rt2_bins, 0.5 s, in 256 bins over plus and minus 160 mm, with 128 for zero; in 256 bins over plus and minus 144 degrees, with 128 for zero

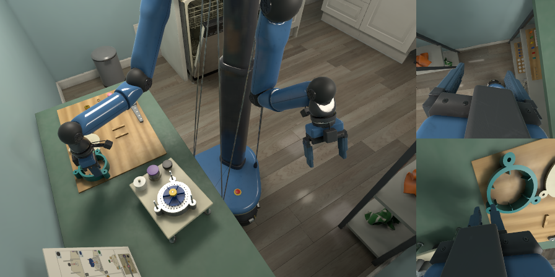R 609 -231 80, 0 0 -100, -55 -83 0, 23. L 254 497 237, 25 40 -88, 66 -73 -15, 94. Base. Camera 838 447 930, -52 -35 -78, -52 86 -4

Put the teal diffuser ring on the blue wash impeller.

0 130 116 119 128 128 131 198 128 128 128 128 128 128 0 128 128 128
